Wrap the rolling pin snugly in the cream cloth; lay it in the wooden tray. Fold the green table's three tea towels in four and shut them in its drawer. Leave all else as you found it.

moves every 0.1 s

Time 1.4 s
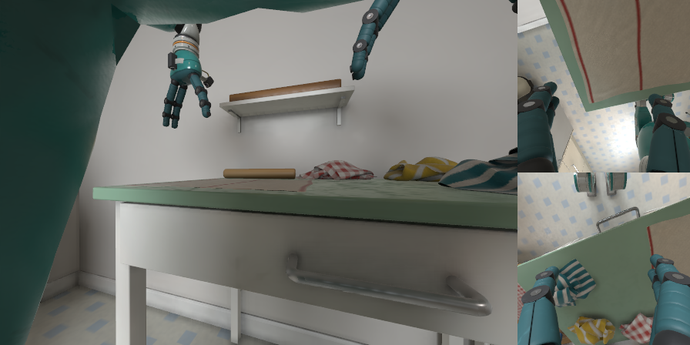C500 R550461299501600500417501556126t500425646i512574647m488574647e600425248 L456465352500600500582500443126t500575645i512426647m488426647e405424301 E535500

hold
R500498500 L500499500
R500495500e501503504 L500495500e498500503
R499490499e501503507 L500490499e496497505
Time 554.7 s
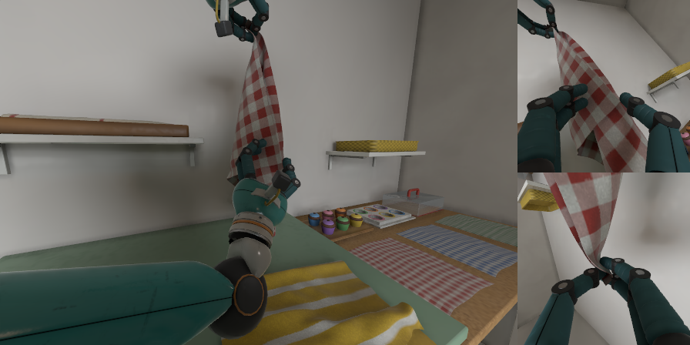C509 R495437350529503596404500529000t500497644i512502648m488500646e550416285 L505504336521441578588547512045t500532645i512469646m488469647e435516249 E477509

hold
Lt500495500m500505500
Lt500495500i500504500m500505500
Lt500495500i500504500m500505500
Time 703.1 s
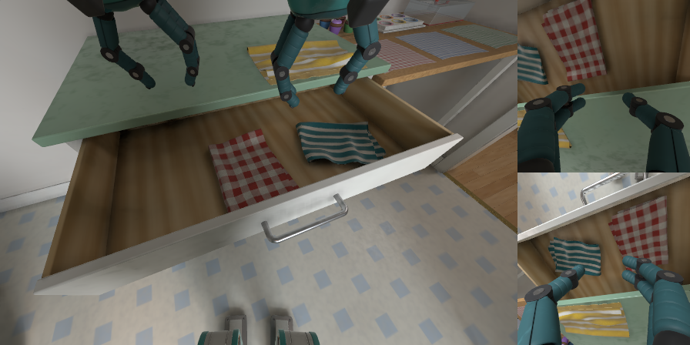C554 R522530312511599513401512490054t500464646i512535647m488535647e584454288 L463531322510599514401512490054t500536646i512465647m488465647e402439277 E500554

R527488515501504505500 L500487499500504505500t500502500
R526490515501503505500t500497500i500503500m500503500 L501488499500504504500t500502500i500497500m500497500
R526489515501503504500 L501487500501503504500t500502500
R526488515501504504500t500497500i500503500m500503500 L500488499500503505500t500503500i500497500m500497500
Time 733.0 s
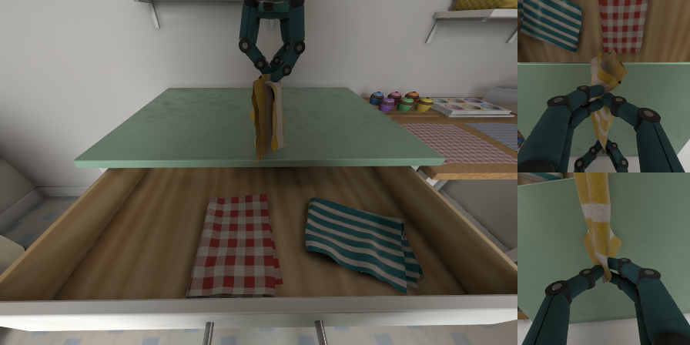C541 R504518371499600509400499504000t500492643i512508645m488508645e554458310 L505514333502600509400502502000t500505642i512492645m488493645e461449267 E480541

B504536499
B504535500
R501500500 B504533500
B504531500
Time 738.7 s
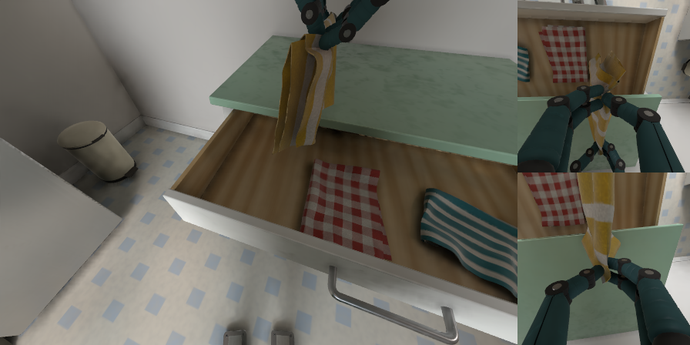C552 R530515346495599510406492534000t500492643i512508645m488509645e586453287 L518511310496600508406493534000t500505642i512492645m488493645e450433286 E500552

R482501486500500502500 L482500486
R482501486500500502500 L482500486499499502500e487491498
R481501486499499502500 L482500486499499502500
R481501486500499502500 L482501486500500503500
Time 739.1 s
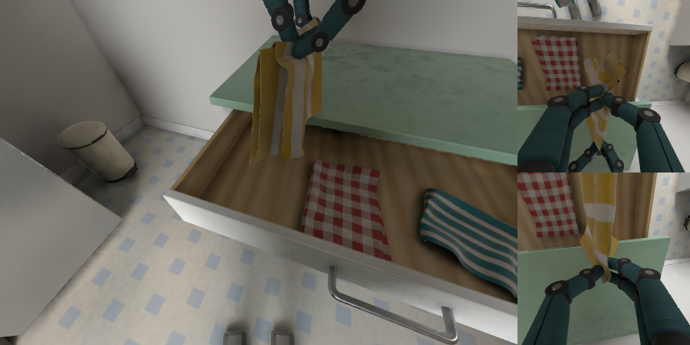C552 R521516338492599510406489533000t500492643i512508645m488509645e585453287 L509511303492599508406490533000t500505642i512492645m488493645e444429285 E500552

R481502485500499502500 L482502486500500503500
R482501485500499502500 L482500486500499502500
R482502487500499502500 L482500487500499502500
R484505494501499503500 L484504494500499504500
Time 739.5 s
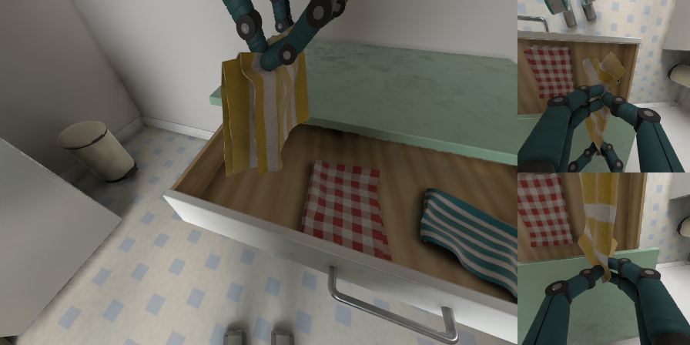C552 R513516332489599510406486532000t500492643i512508645m488509645e584454288 L500511297488599509406486532000t500505642i512492645m488493645e439427284 E500552

R487509501501499504500 L486509502501500505500
R489511504501500505500 L487511505501500505500
R488510505502500506500 L486510505501500505500
R488509505503500506500 L486510505502500506500
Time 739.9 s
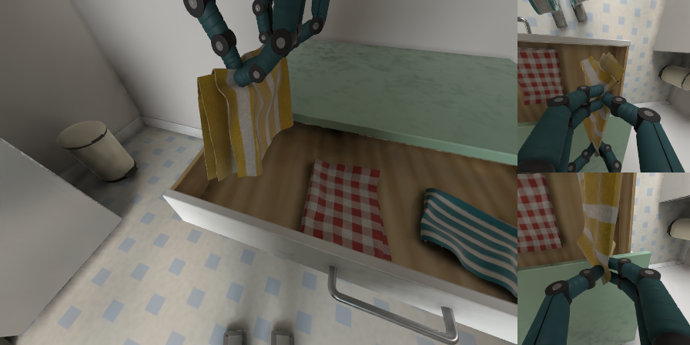C552 R507521333481598512407479531000t500492643i512508645m488509645e582458288 L494516298481598510407479531000t500505642i512492645m488493645e438428284 E500552

R489510504502500505500 L487510505502500506500e504500500
R489511504502500505500 L487510504502500505500
R488511505502499505500 L487510505502499505500
R488510504502499505500 L486510505502499505500
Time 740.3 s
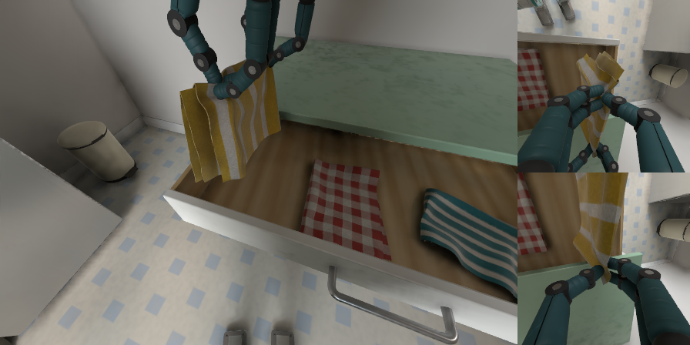C552 R503525335475596514409472530000t500492643i512508645m488509646e581463288 L489520300474596512409471531000t500505642i512492645m488493645e439429285 E500552

R489510504502500505500e498506501 L487510505502500505500
R491511503502500506500 L490510503502500505500
R494511502502500506500 L493511502502500504500
R496510502503500505500 L494510503502500503500
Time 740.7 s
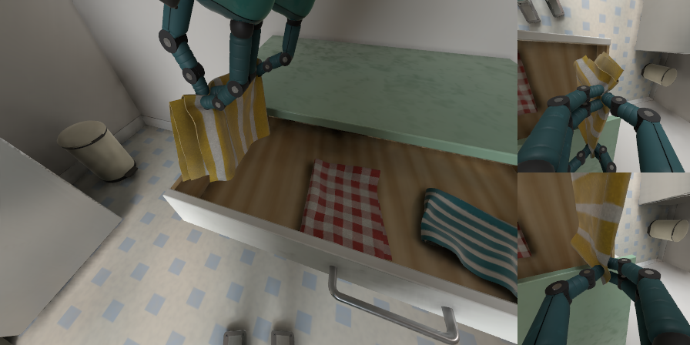C552 R498530336466593517412462529000t500492643i512508645m488509646e581466288 L483525302466593515412463529000t500505642i512492645m488493645e440431286 E500552

R495511502503500505500 L494511502501500503500
R494512502502499505500 L494511502501500503500
R495512502502499505500 L494512502501500504500
R496512502502500505500 L494512502501500504500
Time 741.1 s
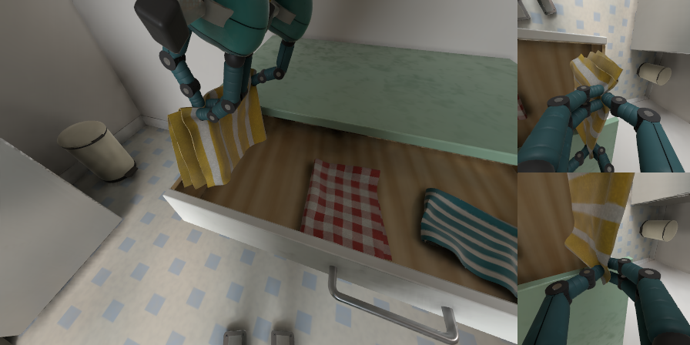C552 R495535337459589519415455527000t500492643i512508645m488509646e582471287 L480530303462591516414458528000t500505642i512492645m488493645e442434287 E500552

R496512501502500505500 L495511502502500503500e507504501
R495511502502500505500 L494511502502500503500
R495511502502500505500 L494511502501500503500
R497510501502500504500 L496510502
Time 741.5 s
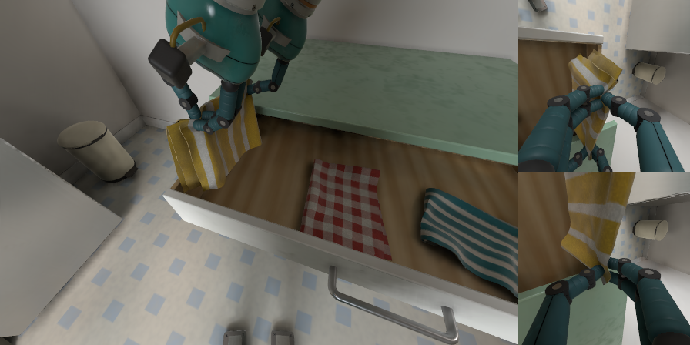C552 R493540338452585522418448525000t500492643i512508645m488509646e583477286 L477535304457588518416454527000t500505642i512492645m488493645e445437287 E500552

R499509500501500503500 L498508501501500501500
R499507500 L499507500
R499508500500500501500 L499507500500500501500
R499508500501500502500 L499508500
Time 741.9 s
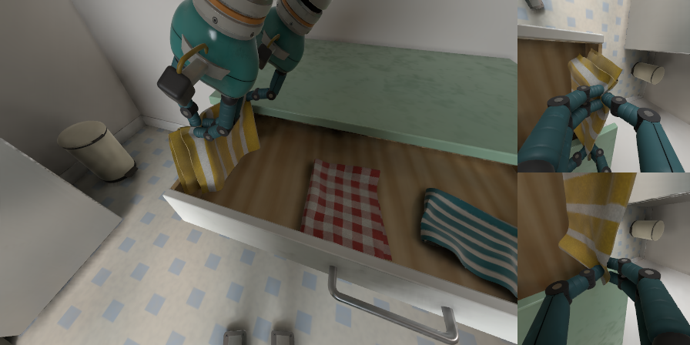C552 R492543338450584522420445525000t500492643i512508645m488509646e583480285 L477538304456588519416452527000t500505642i512492645m488493645e446440288 E500552

R500508500 L498508500
R500507500501499501500 L498507501
R499507500500499501500 L499507501
R499505500500500501500
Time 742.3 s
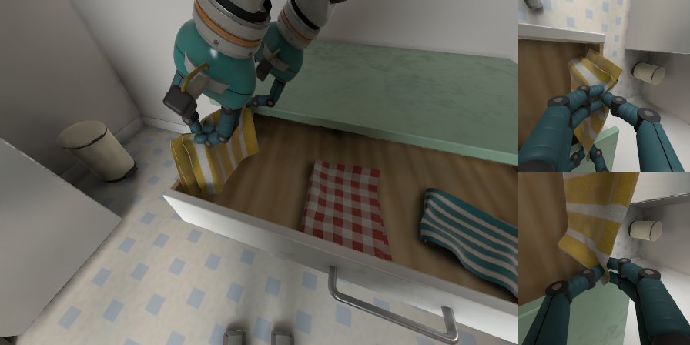C552 R492547338448582523421443524000t500492643i512508645m488509646e583482284 L476542304456588519417452527000t500505642i512492645m488493645e446442288 E500552

hold
R501500500
hold
L500500500500500501500
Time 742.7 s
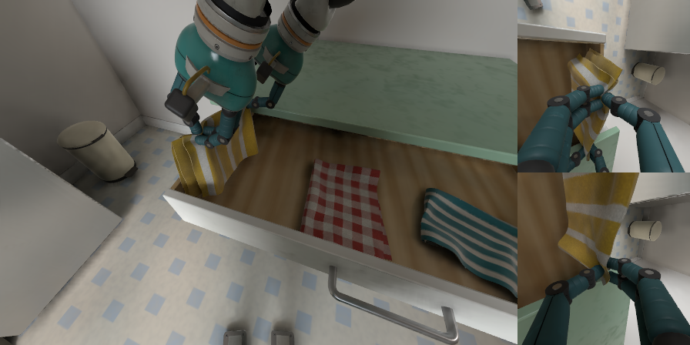C552 R492547338447582523421443524000t500492643i512508645m488509646e584483284 L476542304456588519417452527000t500505642i512492645m488493645e446442288 E500552

hold
R500499500
R500498500
R500498501
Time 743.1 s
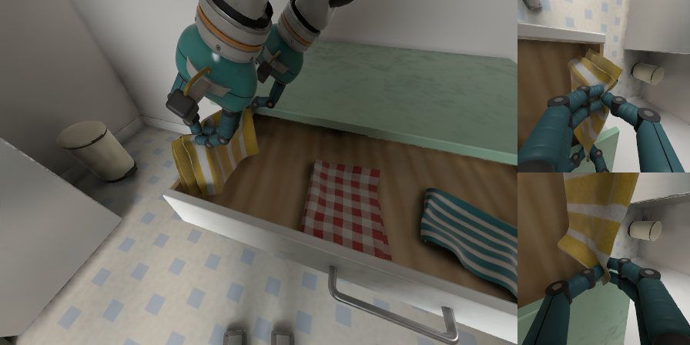C552 R492547338447582523421443524000t500492643i512508645m488509646e584483284 L476542304455587519417451527000t500505642i512492645m488493645e446442288 E500552

hold
hold
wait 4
R497502501500500501500 L498502500
R494504502 L497503501
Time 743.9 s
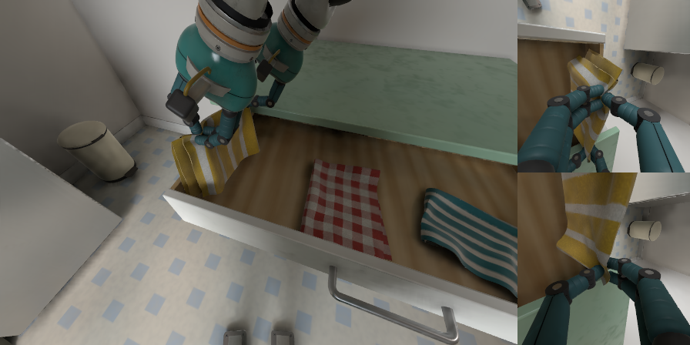C552 R491547339447582523422442524000t500492643i512508645m488509646e583483284 L476542305455587519417451527000t500505642i512492645m488493645e446443288 E500552

R493505502500500501500 L497503501
R493504502501500501500 L497503501
R493505502501500501500 L497504501
R494505503 L497504501
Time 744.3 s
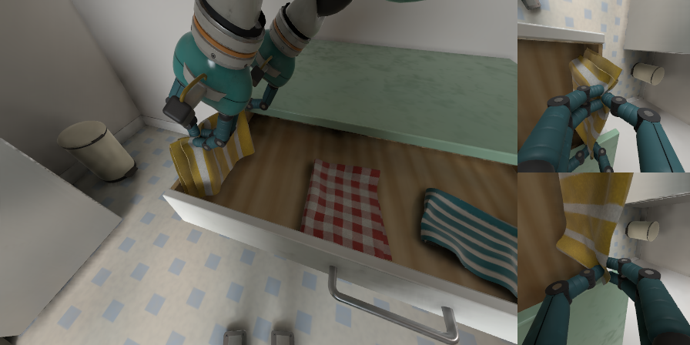C552 R488549340446581524423441523000t500492643i512508645m488509646e580485284 L475544305455587519417451527000t500505642i512492645m488493645e445444289 E500552

R494505503500500501500 L497503501
R494505502 L497503501
R498506500500500501500 L500505500
R502506499 L503506499
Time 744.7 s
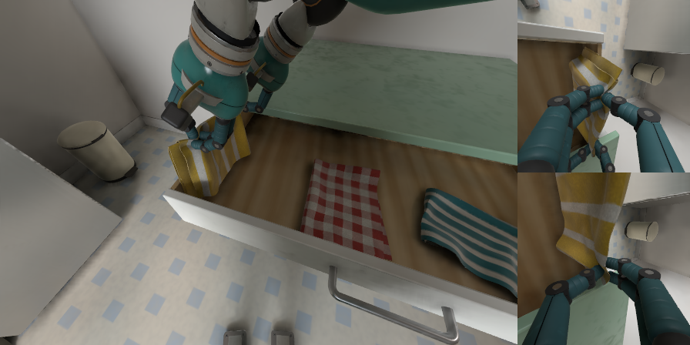C552 R486551340445580523423440523000t500492643i512508645m488509646e578487284 L474545305455587519417451527000t500505642i512492645m488493645e445445289 E500552

R505507499 L504506499
R505507499 L504505499
R504507499 L504506498
R505507498 L504506498
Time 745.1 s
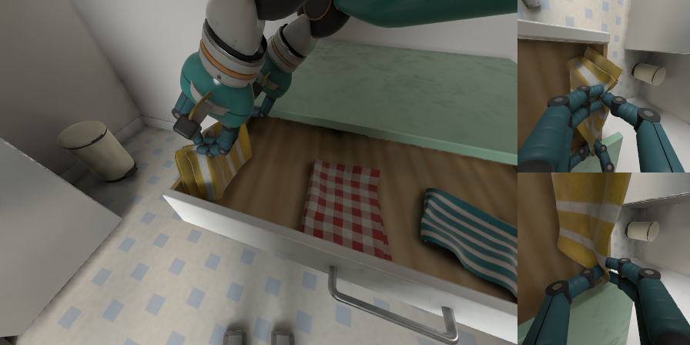C552 R488554340445580523423440523000t500492643i512508645m488509646e579488283 L475548305455587519417451527000t500505642i512492645m488493645e447447289 E500552

R506506498 L506505498
R507504498 L507504498
R507502498e507497499 L508503497e510501499
R507502497 L508503497501500500500
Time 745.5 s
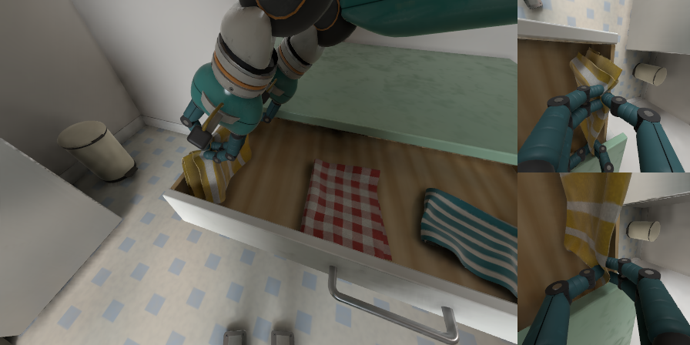C552 R491556339445580524423440523000t500492643i512508645m488509646e582489282 L478550304455587519417451527000t500505642i512492645m488493645e450449289 E500552

R507502497 L508503497
R508504497 L507504497500500501500
R507503497 L507503497
R507503497 L508503498
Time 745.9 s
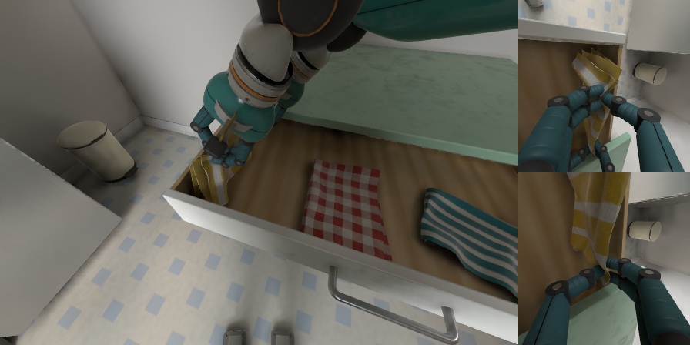C552 R494557338445580524423440523000t500492643i512508645m488509646e585489281 L482551302454587519417450527000t500505642i512492645m488493645e454450289 E500552

R507503498 L508504497
R508504498 L508505497501500501500
R508504497 L508505497
R508504497 L509506497
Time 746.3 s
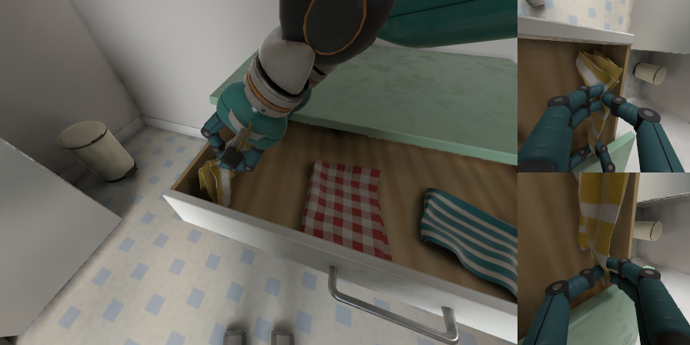C552 R497559337445580524423440523000t500492643i512508645m488509646e587490280 L485553301453586520418449526000t500505642i512492645m488493645e458453288 E500552

R508504497 L509506497
R508505497 L509505497
R508505497 L509505497500500501500
R507504497 L508505497
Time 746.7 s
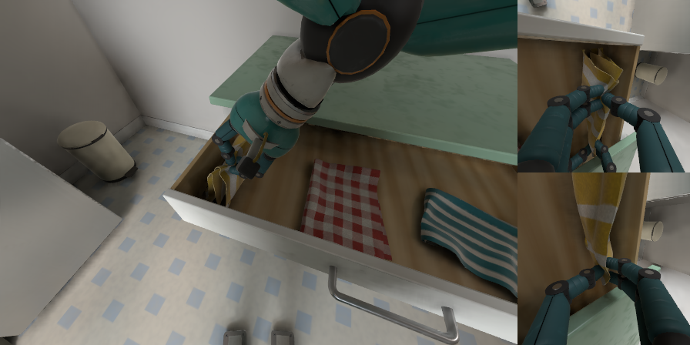C552 R501561335445580524423440523000t500492643i512508645m488509646e590491279 L489556300452586520418449526000t500505642i512492645m488493645e462456287 E500552

L505503498
R502500500
hold
R500500500
